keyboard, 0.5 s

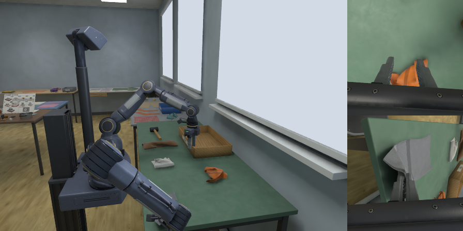R -20 632 751, -15 62 77, -12 -78 61, 3. L 112 506 1216, -1 100 0, 57 0 82, 41. Base. Camera 688, 0 25 97, 100 0 0

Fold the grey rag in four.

R> a6 r25 w32 k18 l3 x1
